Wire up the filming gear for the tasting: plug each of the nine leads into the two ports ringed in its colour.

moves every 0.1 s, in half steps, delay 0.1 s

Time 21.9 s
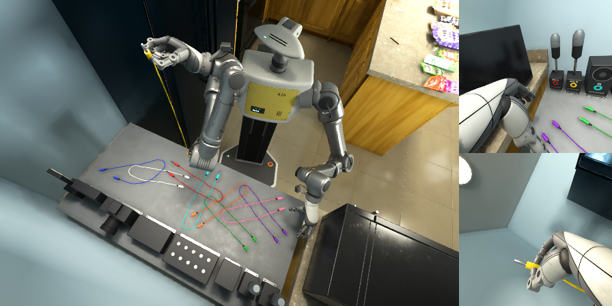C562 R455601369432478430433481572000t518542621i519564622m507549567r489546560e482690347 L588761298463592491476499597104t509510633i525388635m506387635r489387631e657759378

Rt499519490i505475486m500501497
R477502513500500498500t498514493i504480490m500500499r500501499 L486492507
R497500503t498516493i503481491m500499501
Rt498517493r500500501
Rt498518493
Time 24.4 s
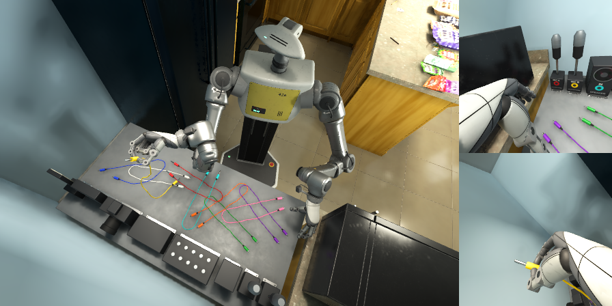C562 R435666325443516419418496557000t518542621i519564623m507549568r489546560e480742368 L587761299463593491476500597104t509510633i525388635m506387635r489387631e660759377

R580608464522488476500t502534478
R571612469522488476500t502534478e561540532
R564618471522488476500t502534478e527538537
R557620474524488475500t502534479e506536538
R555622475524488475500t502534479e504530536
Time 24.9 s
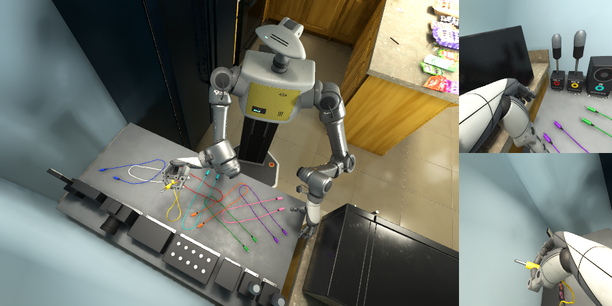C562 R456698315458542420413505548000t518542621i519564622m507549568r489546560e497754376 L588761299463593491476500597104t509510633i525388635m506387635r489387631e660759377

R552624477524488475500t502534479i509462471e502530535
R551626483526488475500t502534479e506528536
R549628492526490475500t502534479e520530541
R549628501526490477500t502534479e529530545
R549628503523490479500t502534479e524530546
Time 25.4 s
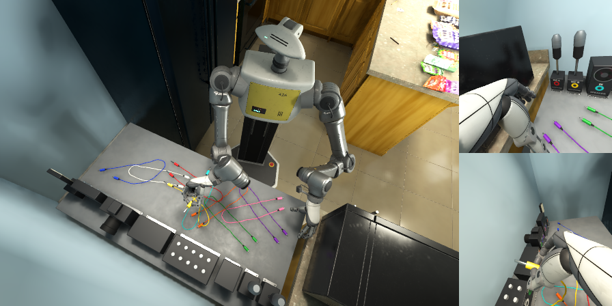C562 R473738310480569431411516542000t518542621i519564623m507549568r489546560e502765391 L588761299463593491476500597104t509510633i525388635m506387635r489387631e660759377

R549628503523492480500t502534479e511526543
R543630489520494482500t502534479e483518529
R533630472518494484500t502534479e466508513
R518626457516496485500t502534479e478500499
R506618446511498488500t501534479e483490484
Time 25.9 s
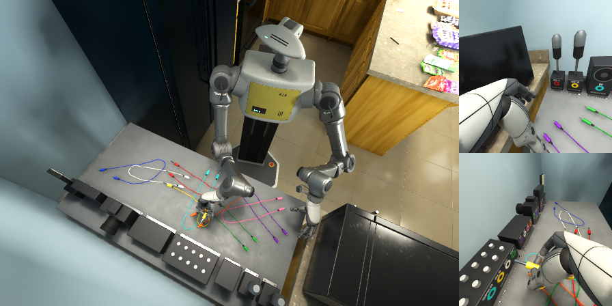C562 R484776304495582444411522541000t518542621i519564623m507549568r489546560e499770398 L588761299463593491476500597104t509510633i525388635m506387635r489387631e660759377

R496598444506500493500t501534479e486486479
R485578449501502496500t501534478e491486475
R481558457t501534478e493486476
R481542465t501534479
R486520479t501534479
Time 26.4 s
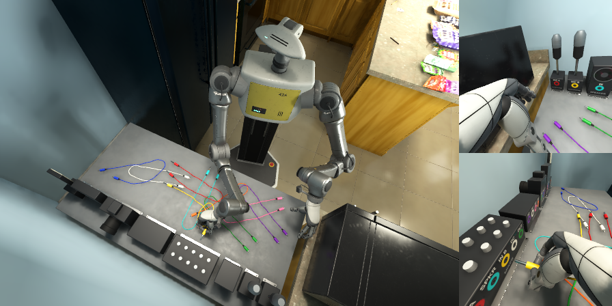C562 R482797291497584446413524543000t518542621i519564623m507549568r489546560e497766392 L588761299463593491476500597104t509510633i525388635m506387635r489387631e660759377

Rt501534479
Rt500532480i508463472
R498496502t499528484i507466477m500500498r500501499
Rt498523487i506470482m500501497r500501498
Rt497519490i505475486
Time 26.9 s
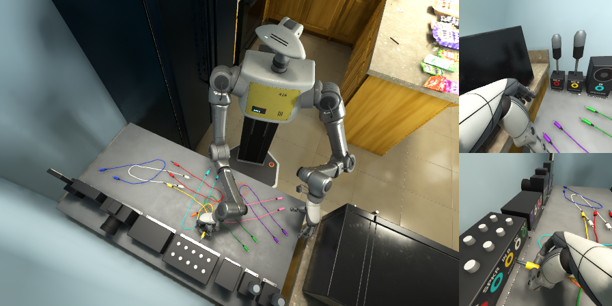C562 R481798290497584446413524542000t518542621i519564623m507549566r489547559e497766392 L588761299463593491476500597104t509510633i525388635m506387635r489387631e660759377

Rt496514493i503479490m500500499
R498498500t496516493m500499501
Rt496517493i503482491m500499502r500500501
Rt497518492
Rt497519492i501484491
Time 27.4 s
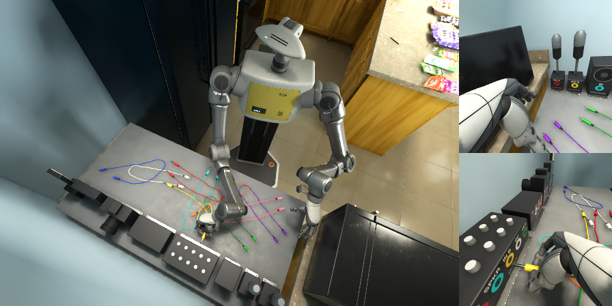C562 R481798290497584446413524542001t518538621i521561623m507549567r489547559e497766392 L588761299463593491476500597104t509510633i525388635m506387635r489387631e660759377

Rt497519492
R496496501502504498500t497519492
R492494498509512496500t497519492i503483490
R493492494510516494500t497519492
R495494495t498521491i504481489r500499501
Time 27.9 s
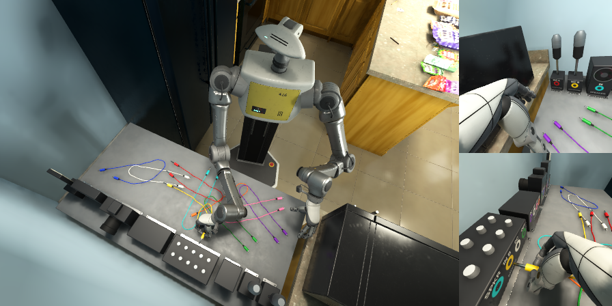C562 R480797289496586449416524548001t518538621i520561623m507549567r489547559e497764389 L588761299463593491476500597104t509510633i525388635m506387635r489387631e660759377

R495496495502502500500t497519492i503483490
R495498497t497519492
R495498497t497519492
R493498492t497519492
R493498492t497519492
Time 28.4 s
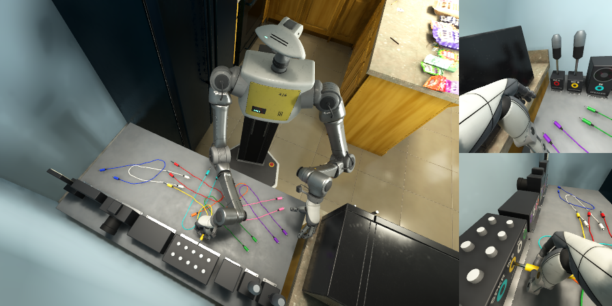C562 R479797287495587451417524551001t518538621i519561623m507549567r489546560e498761385 L588761299463593491476500597104t509510633i525388635m506387635r489387631e660759377

Rt497521491i504481489
Rt497519492i503483491
Rt498523489i504479487
Rt498523489r500501500
R500498502t497519492i501484491
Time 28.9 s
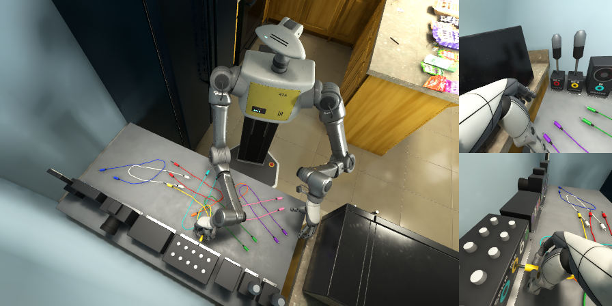C562 R478797287495587451417524551000t518538621i521561623m507549567r489546560e498761384 L588761299463593491476500597104t509510633i525388635m506387635r489387631e660759377

Rt497519492
R500498502t497521490i503482489
Rt499525488i505478486
R499498504t499529485i505474482
Rt498525488i504478486r500500499
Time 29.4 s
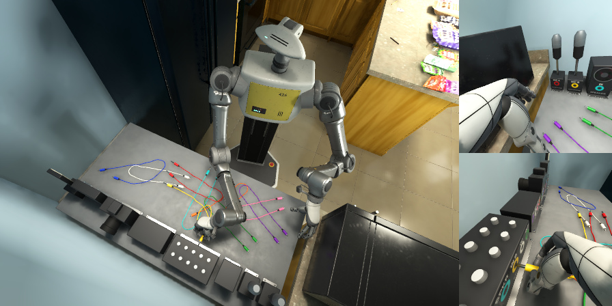C562 R479797286495587451417524551000t518538621i519561623m507549567r489547560e498761384 L588761299463593491476500597104t509510633i525388635m506387635r489387631e660759377

Rt497521491i503482490
Rt497519492i502484491
R495498495t497519492
R493498486t497519491i501484491r500500501
R492498482t498523489i500481489
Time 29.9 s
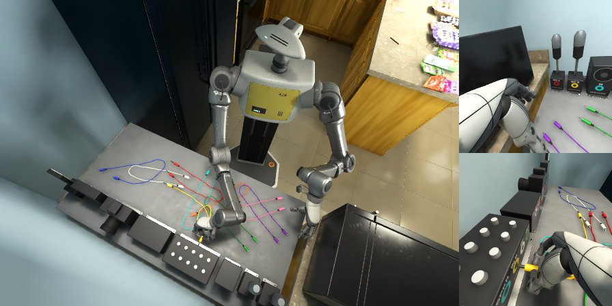C562 R478797286495587451417524551000t518538622i523561623m507549567r489547559e498760383 L588761299463593491476500597104t509510633i525388635m506387635r489387631e660759377

R490498479t499527487i501478486
R488498479t500531484i503474482
R486496479t501534481i505471479
R486496479t505537478i508468474
R486498479t505538477i508467472
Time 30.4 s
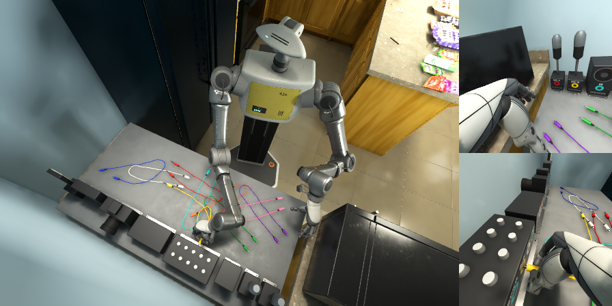C562 R476797282495587451417524551000t518539622i519561622m507549567r489547560e497757379 L588760299463593491476500597104t509510633i525388635m506387635r489387631e660759377

Rt505538477
R493498492t505538477
Rt505538477
Rt505537477
R493498494t505537477
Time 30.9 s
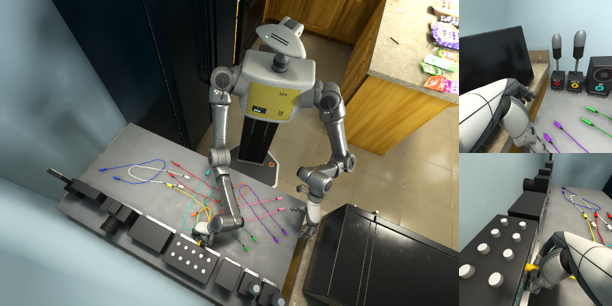C562 R476797280495587451417524550000t518539622i519562622m507549567r489547560e497756379 L588760299463593491476500597104t509510633i525388635m506387635r489387631e660759377

R494498499t505537477
R497498503t505537477
R499498506t505537477
R500498508t505537477
Rt505537477
Rt505537476
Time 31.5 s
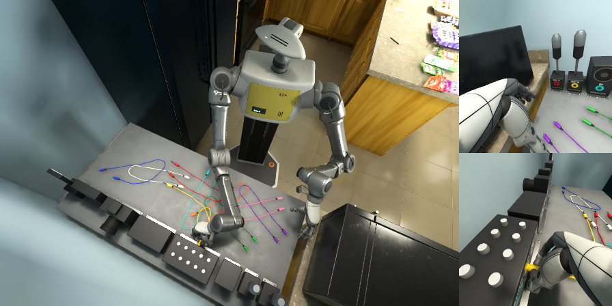C562 R476797280495587451417524550000t518540622i519562622m507549567r489547560e497757379 L588761298463593491476500597104t509510633i525388635m506387635r489387631e660759377

Rt505537476
Rt505537476
R499498504500500500500t505537476
Rt505537476
Rt505537476
Rt505537476
R499498504t505537476
Rt505537476
Rt505536476
Rt505536476
Rt505536476
Rt505536476
Rt505536477
Rt505536477
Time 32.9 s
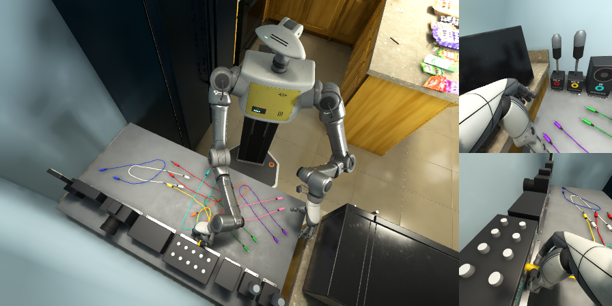C562 R476797280495587451417524550000t518540622i519562622m507549567r489547560e497757379 L588761298463593491476500597104t509510633i525388635m506387635r489387631e660759377

Rt505536476
Rt503524487i505476485
R499498506498502500500t501504498i501495498
R500498508t500499500i500501500
hold
Ri500501500
R499500504t500500499i500501500
Rt499497500i499504500
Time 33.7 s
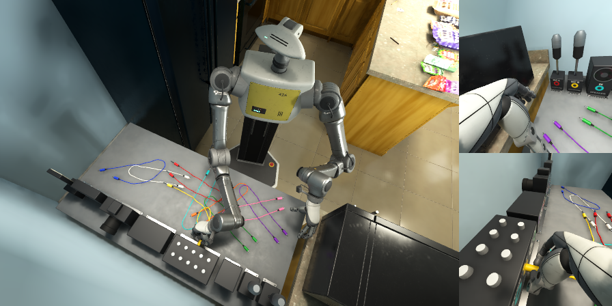C562 R476797281495587450417524551002t518538622i519564623m507549567r489547560e497757380 L588761299463593491476500597104t509510633i525388635m506387635r489387631e660759377

Rt499493500i499506500m500499505r500498504
R501488506t499493500i499506500m500497508r500499505
R506458520t499496500i499502501m500498508r500499506
R507438534502494500500t500499500m500500508r500499506
R500442547503480503500t500501500
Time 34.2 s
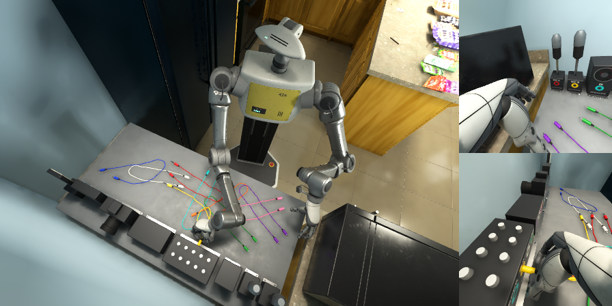C562 R478790285496587450416524549011t516531622i518570624m507546576r489545567e497759382 L588761298463593491476500597104t509510633i525388635m506387635r489387631e660759377

R491454559507464506500m500500502r500498504
R480464569507454508500m500500502e442540565
R469468575506446510500
R463468574506442512500r500500501
R460466571505440513500
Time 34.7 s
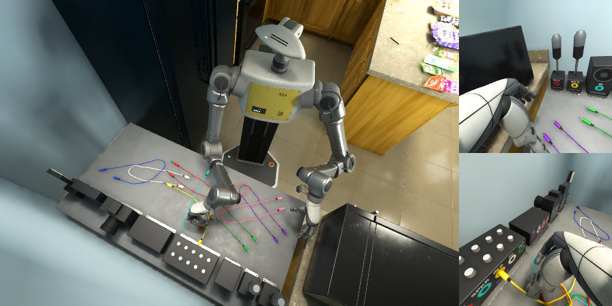C562 R473780303509590456402515510010t517532622i518570624m507547580r489543571e482769401 L588761299463593491476500597104t509510633i525388635m506387635r489387631e660759377

R458466569505438513500e405508575
R457466566503440513500e401498576
R457466566501444513500e404492581
R460466567500448510500e414486581
R465468564498456508500e427484578
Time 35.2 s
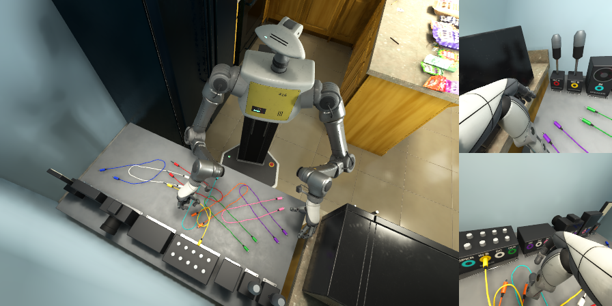C562 R463772320518592466408503461010t517532622i518570624m507547580r489544571e462770419 L588761299463593491476500597104t509510633i525388635m506387635r489387631e660759377

R474476552499470506500e445484562
R488488528500484502500e473490531
hold
L502500500
hold
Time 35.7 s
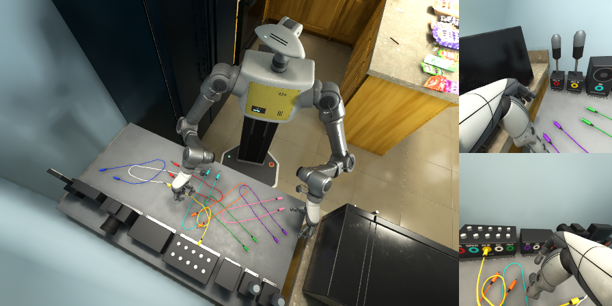C562 R459768329521593469417500444010t517532622i518570624m507547580r489544571e450767433 L587761299463593491476500597104t509510633i525388635m506387635r489387631e660759377

B500498497
B498491485
B496481468
B494471453
B493465444
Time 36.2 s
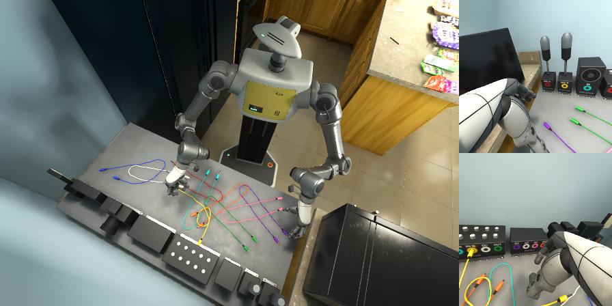C562 R443768341518593468413500452010t517532622i518570624m507547580r489544571e442767445 L568761300462592494485500599104t509510633i525388635m506387635r489387631e646759372

B493463441
B494468447
B495475459
B497485475
hold
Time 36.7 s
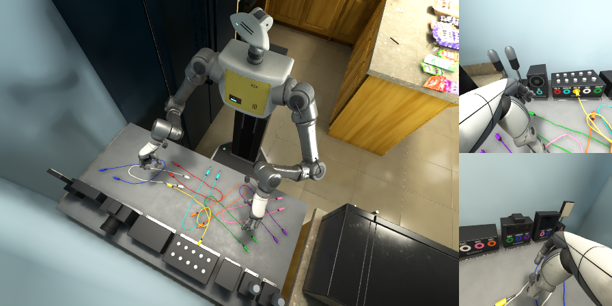C562 R409768371513592464406501467010t517532622i518570624m507547580r489544571e429767472 L526760308463593500502500600104t509510633i525388635m506387635r489387631e617759365

hold
hold
hold
hold
hold
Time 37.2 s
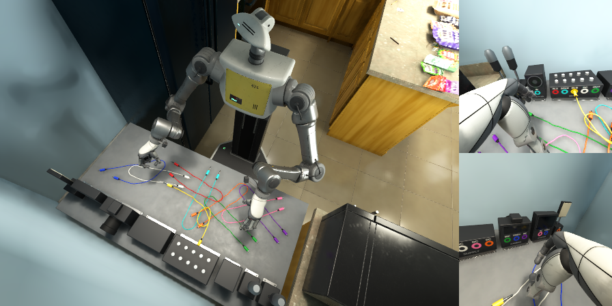C562 R410768370512593465405500467010t517532622i518570624m507547580r489544571e429767472 L526761308462593501502500600104t509510633i525388635m506387635r489387631e617759365

hold
hold
hold
Li499500500m500505500r500501500
Li496500500m499530495r499519501
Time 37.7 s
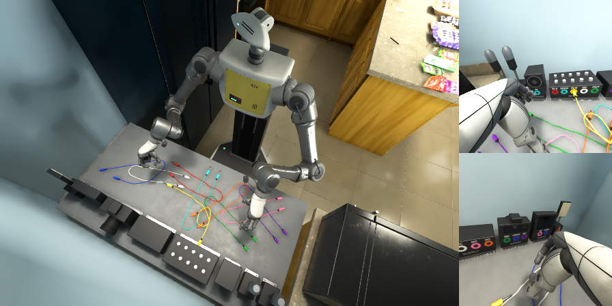C562 R410768370512593465405500467010t517532622i518570624m507547580r489544571e429767472 L526761308462593501502500600104t509510633i525388635m506387635r489387631e616759365

Li493500500m499557473r499551488
Li493500500m500556454r500566456
Lm501533452r501548446
Lm501511471r502519457
Lr501503482
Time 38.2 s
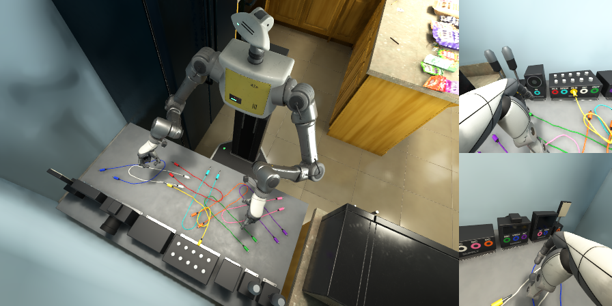C562 R410768370512593465405500467010t517532622i518570624m507547580r489544571e429767472 L526761308462593501502500600074t509510633i517388634m506452587r488456585e616759365

Lm500501497r501501493
L499498504t500497500i499505501r500499495
L476508515500504500500t501494501i499509502r500499496
L444520529500506502500t502491501i500512501
L420530537499510504500t501490500i500512500
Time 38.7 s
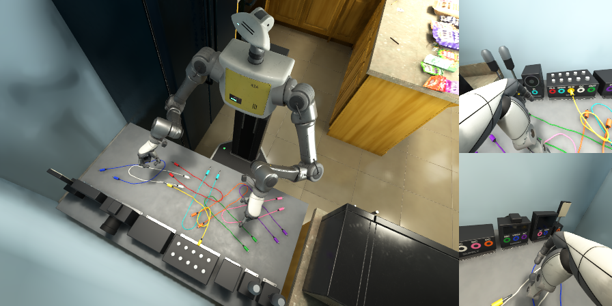C562 R410768370512593465405500467010t517532622i518570624m507547580r489544571e429767472 L523762310462593501504500600066t509506634i516394636m506453581r489456572e615759365

L406534545499514504500t502489500i500510498
L401534550501516504500t502490498i500509495e441520505
L401534550501516506500t502490495i500509492e441516505
L401536550501518506500t502490492i500510490e441516509
L401534550501518506500t503490490i501510493e441514509
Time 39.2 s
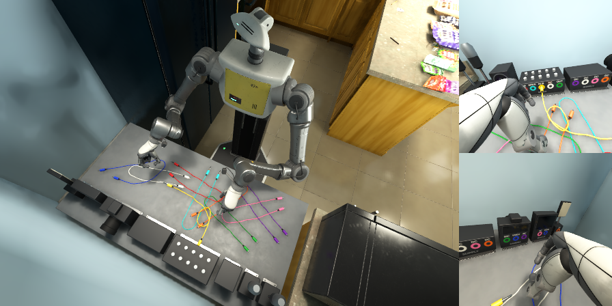C562 R410768370512593465405500467010t517532622i518570624m507547580r489544571e429767472 L493773324459591508519500598037t513487629i516414627m506453581r489457571e596766368

L401532550501518506500t502490493i501510496
L401534548501518506500t502491496i501510499
L401534548503518507500t501493499i501510500
L403534548503518507500i501505500e439502509
L403536548501518506500t501496500i501504500e442496501
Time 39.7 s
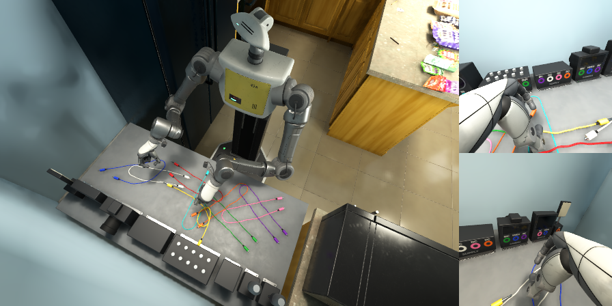C562 R410768370512593465405500467010t517532622i518570624m507547580r489544571e429767472 L468782337457589516534500594019t515475622i518428624m506453581r489457571e582768371

L404538546501518506500t501496500i500502500e449478472
L413538542503514507500t501496500e454468459
L427536535503510505500t501495500e453478479
L440528530501508504500t500496499i500506498m500500499e454492504
L453520526501506504500t500499500i500501500m500499500
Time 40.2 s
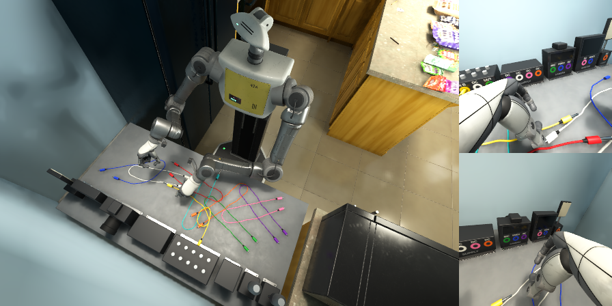C562 R410768370512593465405500467010t517532622i518570624m507547580r489544571e429767472 L442793350457587523547500588011t517469622i518431624m507453580r489457571e564764367

L474512515502504502500t500499500m500499500
L493504505m500500501
hold
hold
hold
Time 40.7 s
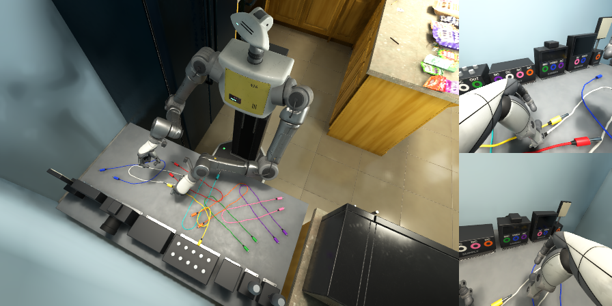C562 R410768370513593465405500467010t517532622i518570624m507547580r489544571e429767472 L439794352456587524549500587010t517468622i518431624m507453581r489457571e562764369

hold
L470510516500494500500
L442522530500490500500
L437528533498490500500e434498539
L451532528498490500500e448490521
L474534515e469486499
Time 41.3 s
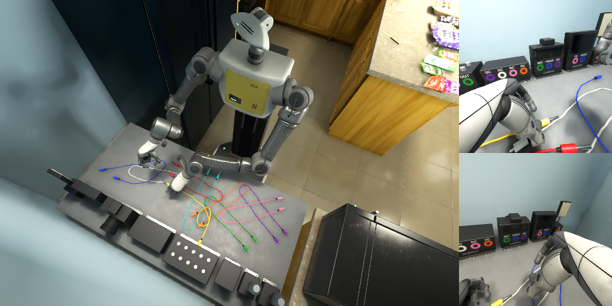C562 R410768370513593465405500467010t517532622i518570624m507547580r489544571e429767472 L427800357455587522543500590010t517468622i518431624m507453581r489457571e549763376

L493534505500496502500e489486487
L502530500e495490487
L504522501e496492491
L508512500e502498492
L515502495
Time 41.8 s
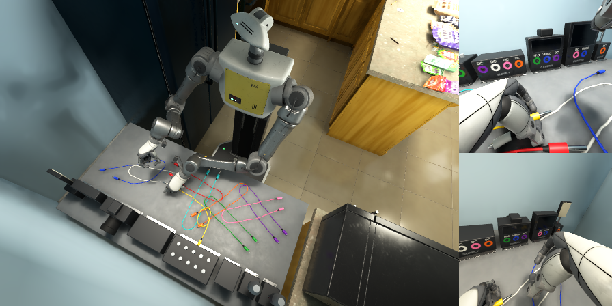C562 R410768370513593465405500467010t517532622i518570624m507547580r489544571e429767472 L425808358454587520541500591010t517468622i518431624m507453581r489457571e548761374

L520502492
L523502491
hold
hold
Lt500501501i499499500
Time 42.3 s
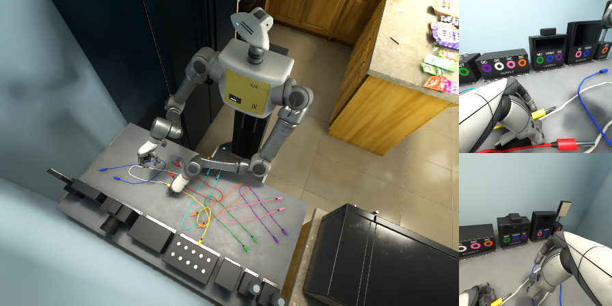C562 R410768370513593465405500467010t517532622i518570624m507547580r489544571e429767472 L428808357454586520541501591009t517467622i518431624m507453581r489457571e551762372

hold
Lt500502501
hold
Lt500499501i500501501
Lt501496500i501504500
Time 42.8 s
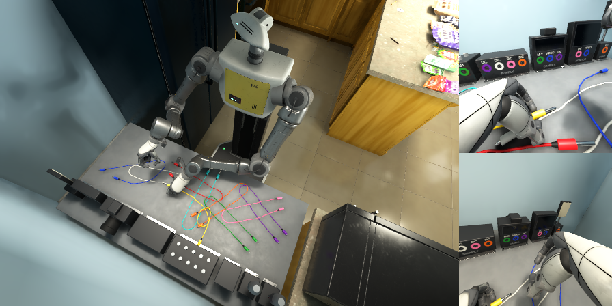C562 R410768370513593465405500467010t517532622i518570624m507547580r489544571e429767472 L428808357454587520541500591009t517467622i518431623m507453581r489457571e551762372

L504502501502500500500
Lt501495500i501505500
Lt501496500i500502500
Li499499500
Lt501495500
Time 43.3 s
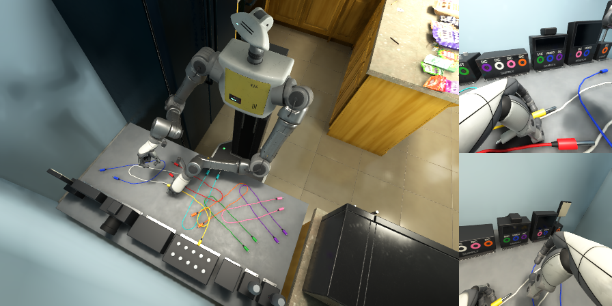C562 R410768370513593465405500467010t517532622i518570624m507547580r489544571e429767472 L429808357454586521541500591003t517463622i519434624m507453581r489457571e551762372

hold
Lt501495500
Lt501495500
Lt501493498i501507498m500500499
Lt502477489i504522488m500500497r500500497
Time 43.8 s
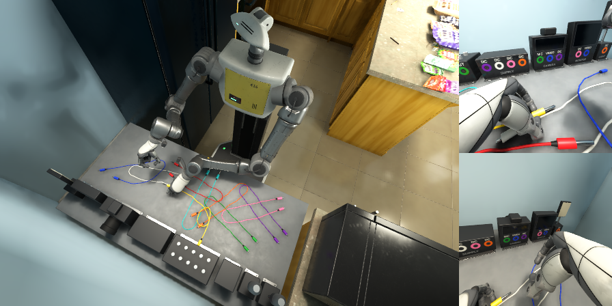C562 R410768370513593465405500467010t517532622i518570624m507547580r489544571e429767472 L429808357454586521541500591000t518460623i518433624m507453580r489457571e551762372

Lt505464478i508534476m500500496
Lt506460473i508536471r500500497
L504500499500500502500t506461474i506535473m500500497r500500497
Lt505462475i507535474m500500497r500500497
L502498500500500502500t504466479i507533478m500500497r500500497
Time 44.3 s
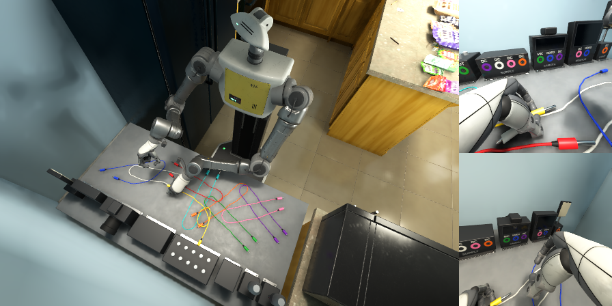C562 R410768370513593465405500467010t517532622i518570624m507547580r489544571e429767472 L429808357453586521541500591000t519456621i519433622m507453575r489456566e552762372

Lt503471483i506530482m500500497r500499497
Lt503476487i505526486m500500497r500499497
Lt502481491i504521491m500500497r500499497
Lt502480491m500500497r500499497
Lt503476487i505524487m500500497
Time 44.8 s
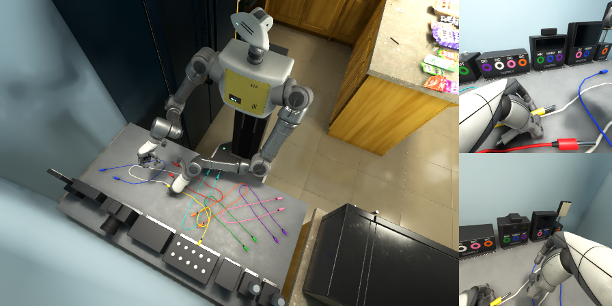C562 R410768370513593465405500467010t517532622i518570624m507547580r489544571e429767472 L429808357453586521541500591000t518457622i518434623m507453571r489455562e552762372

Lt504470483i507529482m500499497r500499498
L503486503t505466479i508532478r500498499
L502468502500500498500t505463476i508535475m500498499
L502452502t505466479i508532478m500499499
L502444502500500498500t503471483i506529482m500499498r499499498e495484478
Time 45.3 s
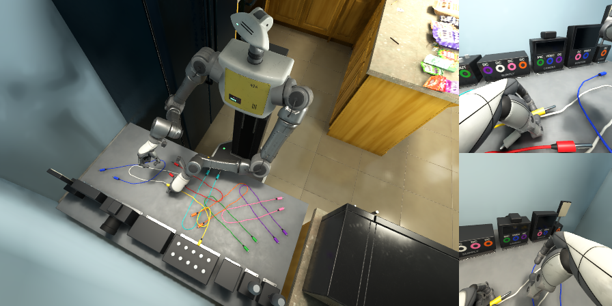C562 R410768370513593465405500467010t517532622i518570624m507547580r489544571e429767472 L429802357454586521541500591000t519457622i519434622m507451567r489453560e552761371

L502438500t503476487i505525487e494480474
L502436500t502481490i504520490
L504440501t502481491i503519491r500500501
L502448500t502481491m500500501
L502468500t502481491
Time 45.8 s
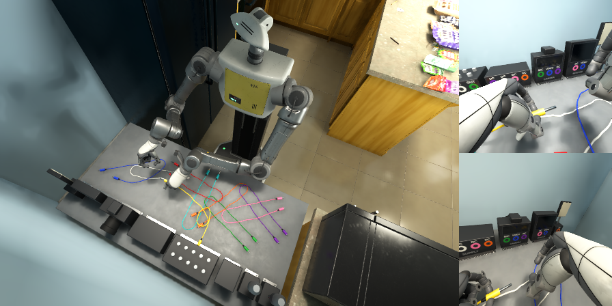C562 R410768370513593465405500467010t517532622i518570624m507547580r489544571e429767472 L429787357454586521541500591000t518458622i521435623m507451566r489453559e551758366

Lt502481490
Lt502480490m500500501r500501500
Lt502480491
Lt502481491
Lt502481491 B500500505
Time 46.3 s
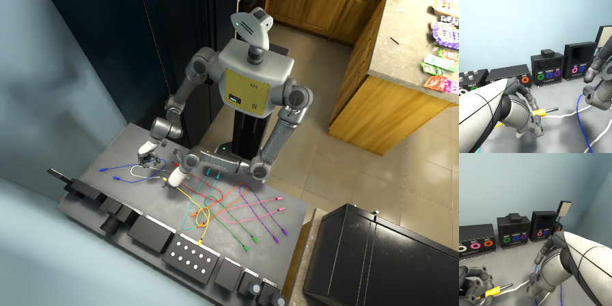C562 R410768370513593465405500467010t517532622i518570624m507547580r489544571e429767472 L429786357454586521541499591000t518458622i522435623m507451567r489453560e550757366

Lt502480490 B500500519
Lt502480490 B501501537
Lt502480490 B501502552
Lt502480490 B501502559
Lt502480490 B502502559
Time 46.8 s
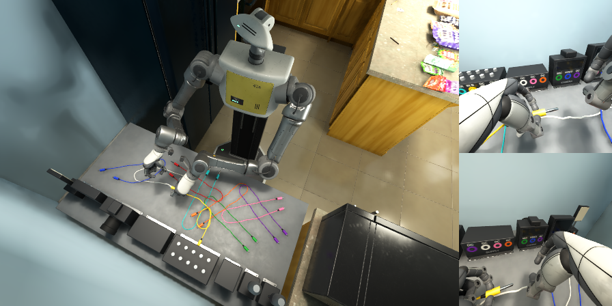C562 R423768354517593466410500456010t517532622i518570624m507547580r489544571e429767461 L443786343452586515529499596000t518458622i522435623m507451567r489453560e560757367

L501496504t502480490 B502501553
Lt502480491 B501501540
Lt502480491 B500501523
Lt502480490
L502498502498500500500t502480490i500520490
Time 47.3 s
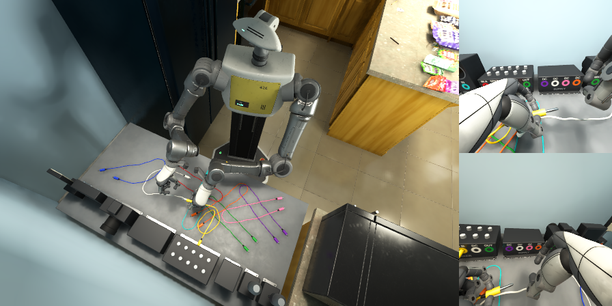C562 R440768337522593469418500443010t517532622i518570624m507547580r489544571e431767441 L462786329450586508515499599000t518458623i522435623m507451567r489453560e577757371

Lt502480490
Lt502480491
Lt502480490
Lt502480490
Lt502480490
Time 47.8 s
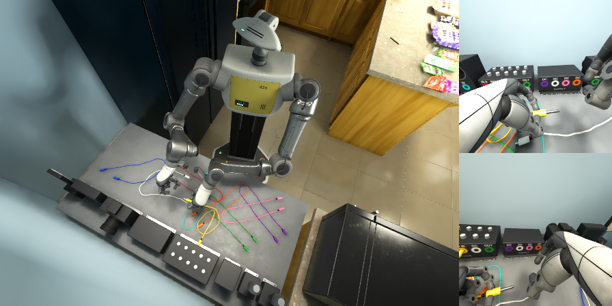C562 R440768337522593469418500443010t517532622i518570624m507547580r489544571e431767441 L462786329450587507515500599000t518458622i524435624m507451567r489453560e577757371

Lt502480490
Lt502480490
Lt502480490
L519496490500496500500t502480490
L548494470502486500500t502480490
L574494453504478501500t502480490
